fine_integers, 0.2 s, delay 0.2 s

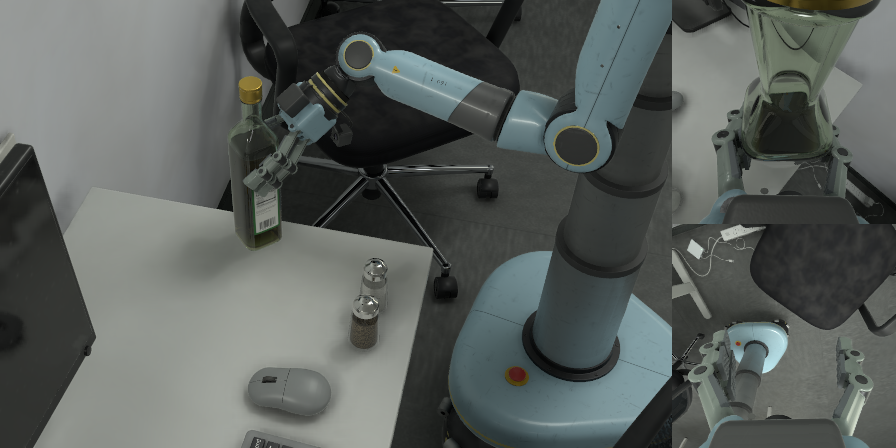R 517 -241 958, 0 0 -100, 0 -100 0, 104. L 486 435 899, 50 64 -58, 79 -61 0, 62. Camera -50 1356 1870, 27 -65 -71, -91 -41 2
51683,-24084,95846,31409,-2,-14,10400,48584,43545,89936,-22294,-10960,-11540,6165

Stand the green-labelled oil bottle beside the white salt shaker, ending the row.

51598,-24120,95890,31414,0,11,10400,42037,42620,91402,-22717,-10324,-11853,4855
